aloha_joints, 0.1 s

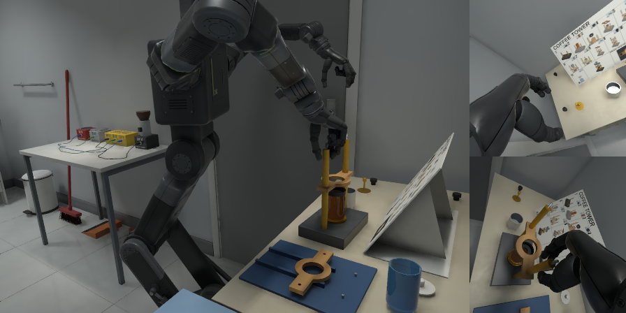R joints 118 48 -135 126 58 -32 55, 399 -138 258, 0 0 -100, 77 64 -1, 23, tips 15 28 124, 23 66 126, 6 66 125, -10 40 65, -21 39 59. L joints -30 117 37 115 96 -50 29, 449 288 418, 0 0 -100, -95 30 0, 70, tips 15 -4 124, 24 -89 126, 6 -90 126, -10 -40 66, -22 -39 59. Torso joints 376. Base. Camera 369 -1037 503, -23 94 -27, 97 23 -5
[-0.530, 2.050, 0.650, 2.000, 1.675, -0.865, 0.498, 0.73, 0.015, -0.004, 0.124, 0.024, -0.089, 0.126, 0.006, -0.090, 0.126, -0.010, -0.040, 0.066, -0.022, -0.039, 0.059, 2.058, 0.835, -2.357, 2.197, 1.006, -0.567, 0.961, 0.24, 0.015, 0.028, 0.124, 0.023, 0.066, 0.126, 0.006, 0.066, 0.125, -0.010, 0.040, 0.065, -0.021, 0.039, 0.059, 0.376, 0.000, 0.000, 0.000]

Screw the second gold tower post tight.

[-0.527, 2.050, 0.651, 1.999, 1.679, -0.868, 0.496, 0.73, 0.015, -0.004, 0.124, 0.024, -0.089, 0.126, 0.006, -0.090, 0.126, -0.010, -0.040, 0.065, -0.021, -0.039, 0.059, 2.191, 0.743, -2.551, 2.114, 1.421, -0.281, 0.421, 0.24, 0.015, 0.028, 0.124, 0.023, 0.066, 0.126, 0.006, 0.066, 0.125, -0.010, 0.040, 0.066, -0.021, 0.039, 0.059, 0.375, 0.000, 0.000, 0.000]
